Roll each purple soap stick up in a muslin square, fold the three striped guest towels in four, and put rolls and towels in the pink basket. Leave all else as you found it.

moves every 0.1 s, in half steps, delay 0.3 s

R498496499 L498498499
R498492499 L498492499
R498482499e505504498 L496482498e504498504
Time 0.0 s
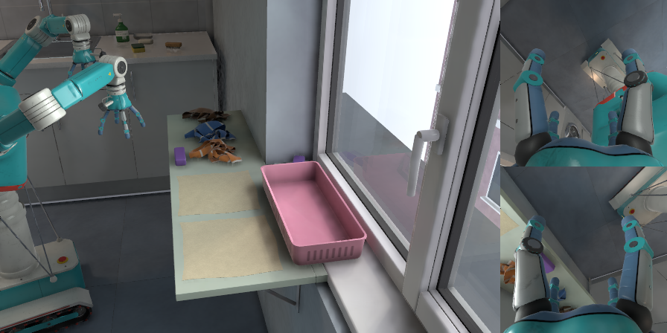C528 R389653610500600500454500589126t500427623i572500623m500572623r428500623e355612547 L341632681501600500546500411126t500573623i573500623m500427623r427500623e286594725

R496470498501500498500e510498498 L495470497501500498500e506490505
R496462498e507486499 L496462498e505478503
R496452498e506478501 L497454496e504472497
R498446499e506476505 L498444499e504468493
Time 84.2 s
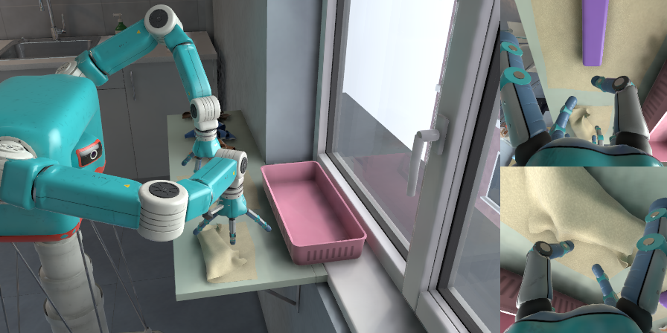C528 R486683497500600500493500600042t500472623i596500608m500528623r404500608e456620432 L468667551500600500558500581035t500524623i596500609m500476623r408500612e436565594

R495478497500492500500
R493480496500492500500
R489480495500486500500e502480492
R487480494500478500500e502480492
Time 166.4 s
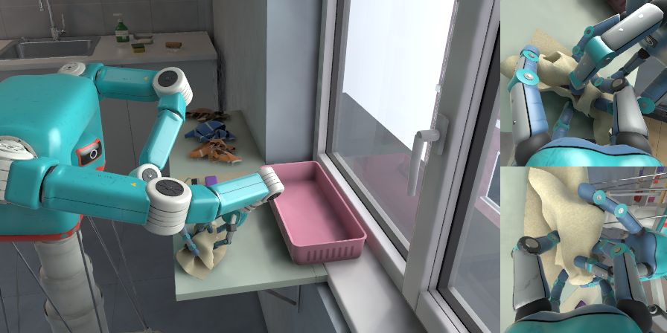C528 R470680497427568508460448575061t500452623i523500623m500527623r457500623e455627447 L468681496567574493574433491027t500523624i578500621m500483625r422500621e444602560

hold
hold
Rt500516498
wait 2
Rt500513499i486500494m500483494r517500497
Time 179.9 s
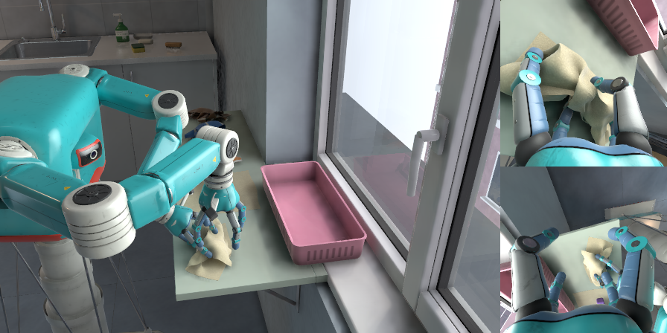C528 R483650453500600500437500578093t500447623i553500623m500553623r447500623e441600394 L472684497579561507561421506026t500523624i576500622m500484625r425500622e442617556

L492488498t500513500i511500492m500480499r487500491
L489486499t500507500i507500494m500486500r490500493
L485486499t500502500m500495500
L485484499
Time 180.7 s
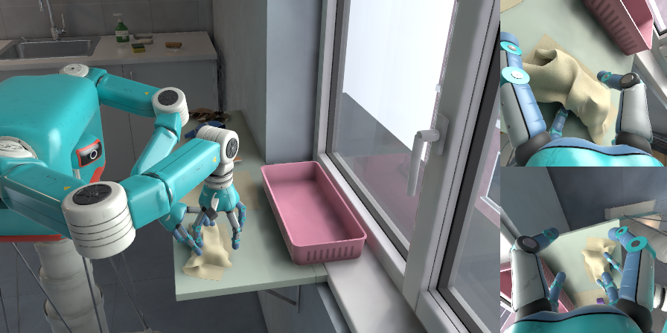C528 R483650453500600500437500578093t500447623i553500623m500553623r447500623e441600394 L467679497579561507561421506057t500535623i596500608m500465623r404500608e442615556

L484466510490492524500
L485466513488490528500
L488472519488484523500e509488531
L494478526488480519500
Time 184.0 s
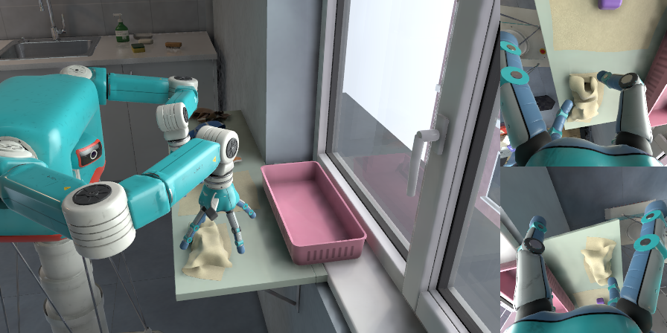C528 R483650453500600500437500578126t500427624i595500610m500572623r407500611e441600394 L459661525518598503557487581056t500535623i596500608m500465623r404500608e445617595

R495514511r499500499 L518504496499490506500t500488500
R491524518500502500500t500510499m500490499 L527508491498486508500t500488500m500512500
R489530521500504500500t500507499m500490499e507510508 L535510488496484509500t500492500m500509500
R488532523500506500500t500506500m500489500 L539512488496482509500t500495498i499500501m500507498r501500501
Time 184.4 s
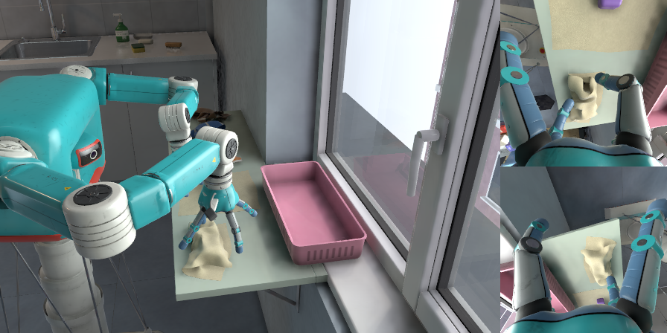C528 R482652455500600500438500579112t500437624i595500610m500563624r405500609e441601395 L461662525516599503554489583039t500526623i596500608m500473623r404500608e445617594

R488530523t500505500m500488500 L539512488497482510500t500497500i501500500m500503500r501500500
R487532522501504498500t500506500m500488500 L538510487497482510500t500497499i500500501m500504499
R487532522t500507500m500488500 L538510487496482509500t500492497i497500502m500512495r502500502
R489530521500504500500t500508500m500488500 L534512490496484507500t500499500i499500501m500501500r498500498
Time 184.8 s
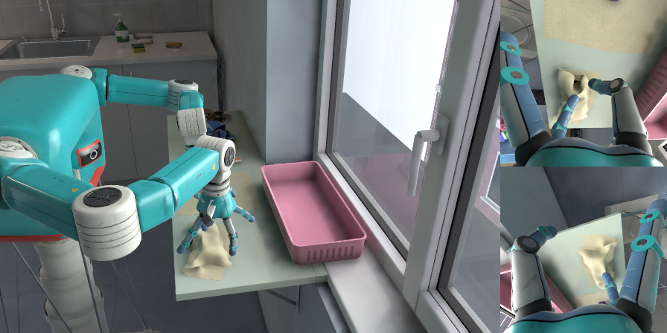C528 R480659460500600500441500580093t500445623i595500610m500551623r404500608e443604397 L470666522507600502543495590023t500518622i596500608m500482622r404500609e445619590

R491528518t500508500m500488500 L527512491497488505500t500495498i499500501m500508497r498500498
R495524511500502500500t500508500m500488500 L517512493t500503502i503500497m500496503r497500497
R495520506t500507500m500488500 L507512495500498500500t500497499i502500498m500505498r498500498
R498518504t500511500m500488500 L504514497t500504502i502500498m500496502r497500497
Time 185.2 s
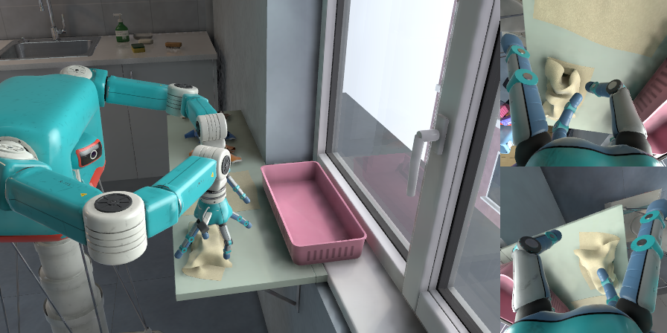C528 R478667464500600500443500582071t500454623i595500610m500538623r404500608e445608400 L477669520501600500533500595013t500514621i594500611m500487621r407500611e446620585

R498518504t500512500m500488500 L504514496t500502502i503500497m500497502r498500498
R497518505t500512500m500488500 L504514496t500503502
R497518505t500512500m500494500 L504512497i502500498r498500498
R498518504t500512500m500494500 L502512496r498500498
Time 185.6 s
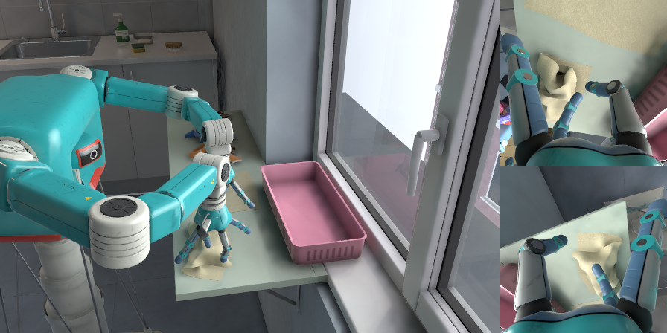C528 R478672465500600500443500582046t500465623i595500610m500524624r404500608e446611401 L479672519500600500532500595015t500515623i594500611m500487622r408500612e445622583

R498516504t500512500 L503514495r498500498
R498512504t500503498i501500499m500492497 L504510497
R498508504t500503500m500499500 L501506498i502500498
Rt500503500i502500498
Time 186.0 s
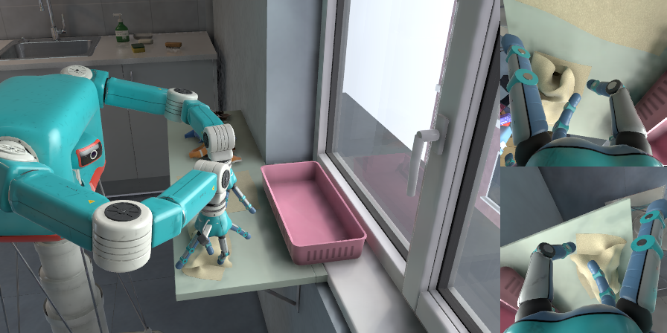C528 R478676466500600500443500582024t500479623i595500610m500517624r404500608e446613402 L480676518500600500532500595018t500516623i593500611m500485623r409500613e445623581

hold
Li502500498
R498498499m500501500 Li504500496
L500498500
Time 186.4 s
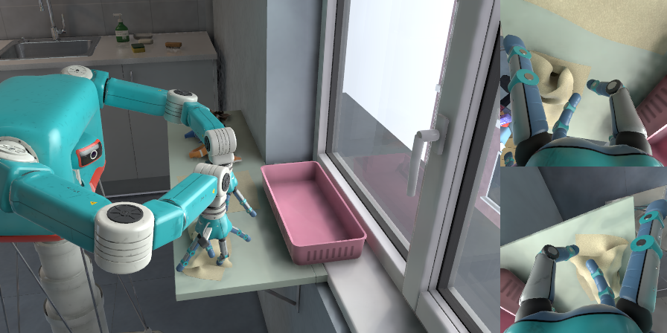C528 R478678467500600500443500582018t500483623i595500610m500515623r404500608e446614402 L480677518500600500532500595018t500516623i592500612m500485623r410500614e445624581

R498506499 L499506502
R498518499 L497516501
R497528501 L497526501
R500532500 L497532501
R500530500 L496530503
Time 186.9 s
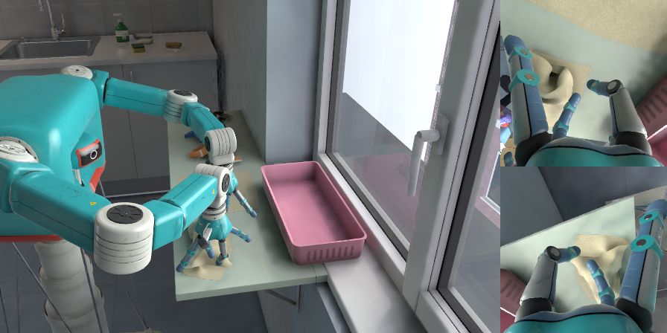C528 R477679467500600500443500582018t500484623i595500610m500516623r404500608e446615402 L480679518500600500532500595018t500516623i592500612m500485623r410500614e445625581

R497526501 L497524501
R497518501 L498516499
R498512499 L498512499
R498508499 L497508501
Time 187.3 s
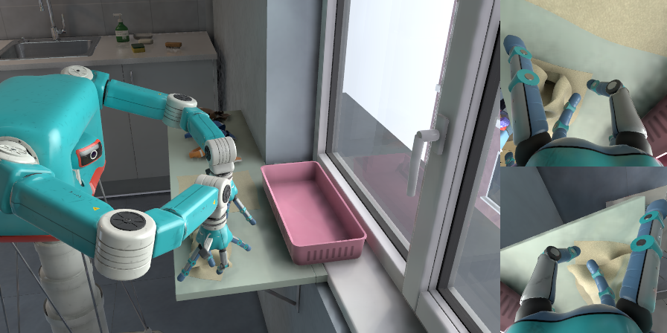C528 R478686467500600500443500582018t500484623i595500610m500516623r404500608e446619403 L480686518500600500532500595018t500516623i592500612m500485623r410500614e444628581

R498504499 L497504501
R500502500
L500500500
hold
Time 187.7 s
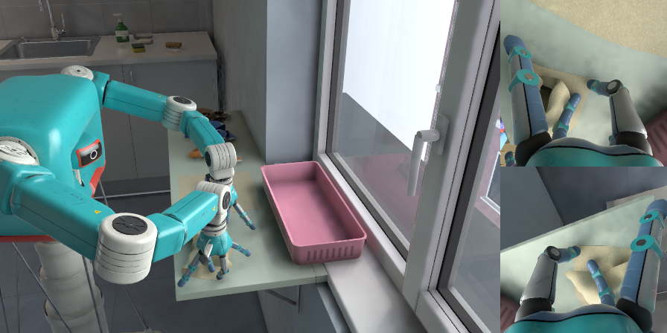C528 R477689467500600500443500582018t500485623i595500610m500516623r404500608e446620403 L480689518500600500532499595018t500516623i592500612m500485623r410500614e443629581

L498498499
Rt500503500m500497500 Lt500496500m500504500r494500495
R497500501t500504500m500496500 Lt500495500m500505500
L499498497t500495500m500505500
R496500503t500504500m500496500 L497498496t500495500m500506500
R496500503t500504501m500496501 L497498496t500495500m500506500
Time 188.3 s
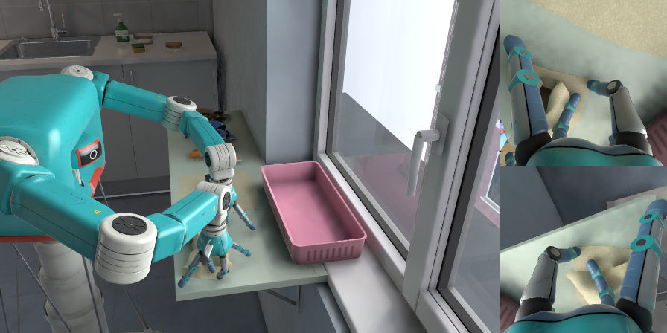C528 R478689467500600500443500582014t500487623i595500610m500514623r404500608e446621403 L480689518501600500532499595015t500514623i592500612m500486623r408500613e443629580

R496500503m500496501 Lt500495500m500506500
R496500503t500504500m500496500 L499500497t500495500m500506500
R496502503t500505500m500495500 L499500497t500494500m500507502
Rt500505500m500494501 L498500499m500508501
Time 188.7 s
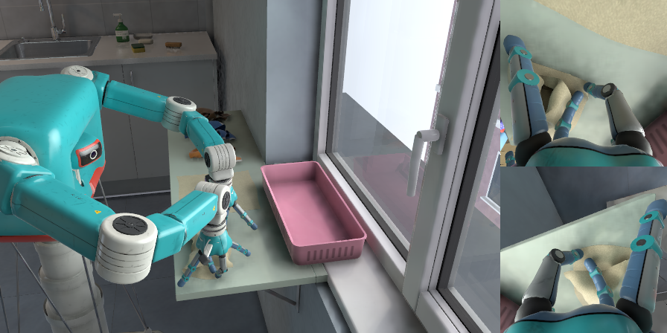C528 R477689467500600500443500582004t500492623i595500610m500509623r404500608e446621404 L480689518501600500532500595003t500508623i592500612m500492624r404500609e443629580

R497502501t500504500m500494502 L498502499t500491495i504500497m500511494
Rt500505500i501500499m500494502 Lt500479488i502500499m500525485r502500502
Rt500507496m500491496 Lt500471480i498500501m500536473r505500504
Rt500518489i499500501m500478486r503500503 Lt500470479i495500504m500539471r507500506
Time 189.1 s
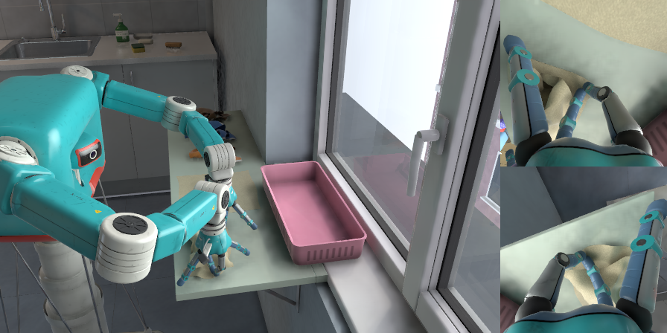C528 R477689468500600500443500582000t500496624i595500610m500504624r404500608e446621404 L480688517501600500532500595000t500509627i592500612m500496627r404500609e444629580

Rt500526481i497500503m500466474r505500504 Li494500505m500538470
Rt500527480i494500504m500464472r505500504 Li496500503r505500504
Ri494500505r505500504 Li497500502r505500503
Ri495500504m500464471r505500504 Lr504500503
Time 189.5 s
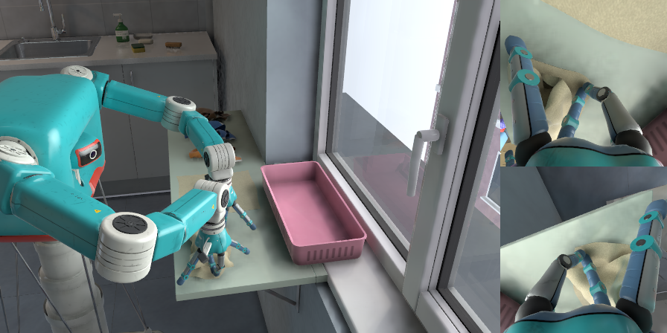C528 R477689468500600500443500582000t500495625i594500611m500502625r405500609e446620404 L480688517501600500532499595000t500505625i589500615m500499626r409500613e443629579

Ri494500504r505500504
Ri496500503r506500504 Li498500501r504500502
Rr506500504 Li498500501r502500501
Ri497500501r506500504 Li498500501
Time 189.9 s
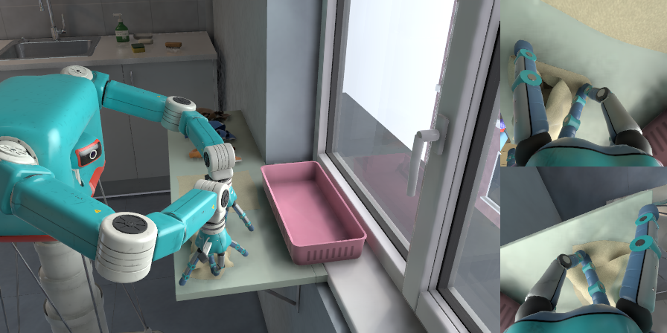C528 R477689468500600500443500582000t500495625i588500615m500502626r411500614e446620404 L480688517501600500532499595000t500505625i585500617m500499626r414500617e443629579

Ri499500500r506500503 Li497500502r503500501
Rr504500502 Li497500502r504500502
Ri496500502 Lr504500502
Ri494500503r503500501 Li499500500r504500502
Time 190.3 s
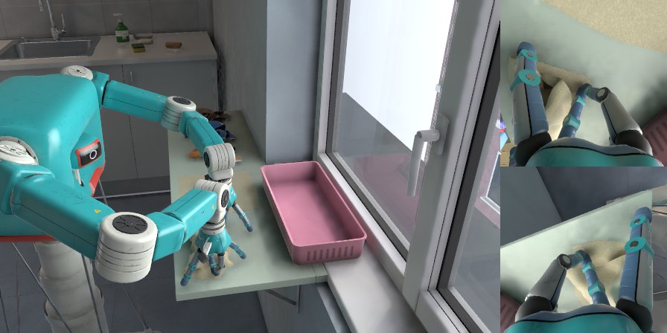C528 R477689468500600500443500582000t500495625i583500619m500502626r417500619e446620404 L480688517501600500532499595000t500505625i583500619m500499626r417500618e443629579

Li501500499r504500502
Ri496500502r503500501 Li500500499
Ri497500501r502500501 Li498500501r503500501
Li497500502
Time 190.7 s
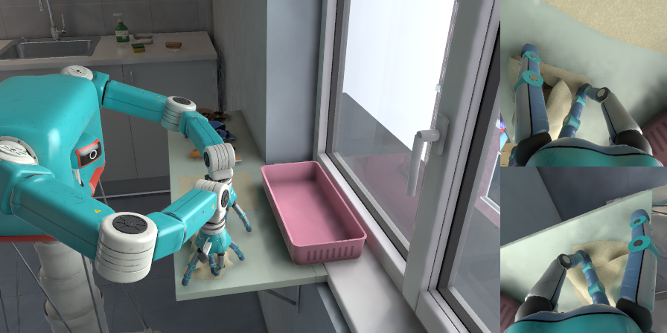C528 R477689468500600500443500582000t500495625i579500620m500502626r422500621e446620404 L480688517501600500532499595000t500505625i580500620m500499626r421500621e443629579

Ri498500501 Li496500502
Li497500501
Li499500500
Li499500500
hold
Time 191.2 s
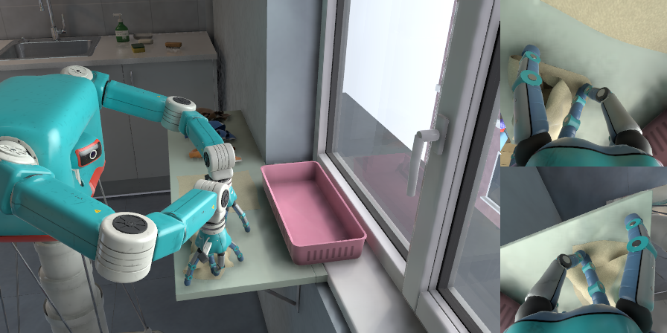C528 R477689468500600500443500582000t500495625i575500622m500502626r424500622e446620404 L480688517501600500532499595000t500505625i577500621m500499626r425500622e443629579

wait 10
R499504497 L498500499
R499500497 L498498499
R498496499 L500492500t500474481
R498490499m500463470 L500488500
R498484499 L498486499
R498484499e501488498 L497484501
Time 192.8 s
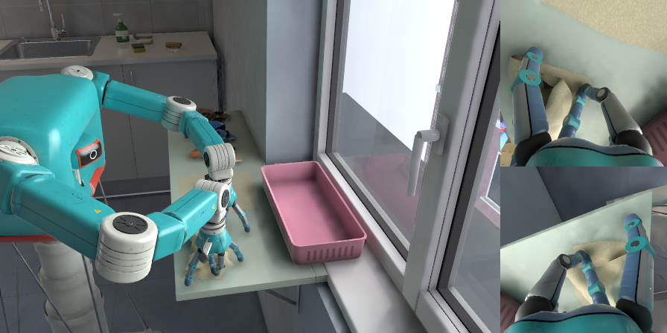C528 R477689468500600500443500582000t500495625i575500622m500502626r424500622e446620404 L480688517500600500532499595000t500505625i576500622m500499626r425500622e444629580

R498488499e501488498 L499486502
R497490501 L500492500
Rt500500499i508500496m500501497r493500496 L498494499t500498498i501500500m500501499r498500499
Ri513500493r487500493 L498496499t500499498i509500495m500497497r490500495
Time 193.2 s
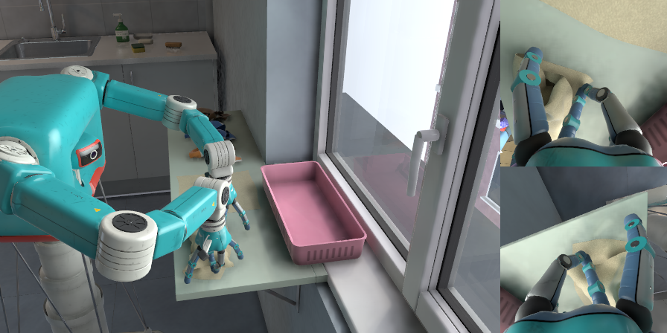C528 R477686468500600500443500582000t500496624i575500622m500503627r424500622e446618403 L480685517501600500532500595000t500505625i576500622m500498626r425500622e444628580

Rt500500499i516500491m500502497r485500491 Li514500492r485500492
Rt500503497i512500492m500498496r488500492 Lt500497498i515500491m500501496r485500491
Rt500503497m500495496 Lt500496497i510500494m500505495r491500494
Rt500504497i502500498m500493496r498500499 Lt500496498i502500498m500507496r498500498
